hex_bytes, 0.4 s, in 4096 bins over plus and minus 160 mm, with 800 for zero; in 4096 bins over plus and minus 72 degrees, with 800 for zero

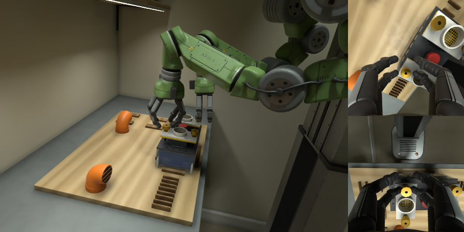R 145 319 785, 15 99 -8, -15 -5 -99, 30, tips 18 -23 147, 18 23 147, -18 17 146, -18 -16 146. L 2 315 701, -3 100 9, 95 0 31, 33, tips 18 25 147, 18 -24 147, -18 -25 147, -18 24 146. Base. Camera 473, 4 39 92, 100 -10 0

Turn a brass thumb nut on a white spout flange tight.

7F97F880280A7FE7B5BCB8007F280080081580180094A8948006B98918007FA802800800800BDF800800800800800800800800800800800800800800800
